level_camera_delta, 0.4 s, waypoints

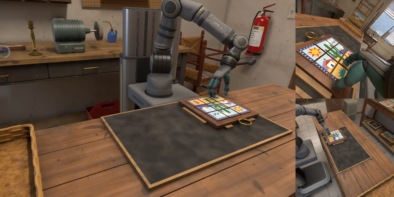R 302 317 788, 7 98 -19, -87 -3 -49, 58, tips 14 4 105, 18 75 105, 4 75 106. Base. Camera 372, 2 41 91, 100 -5 0

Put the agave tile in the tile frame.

R520448505509473505503t500498500i500502500m500501500 B500500500
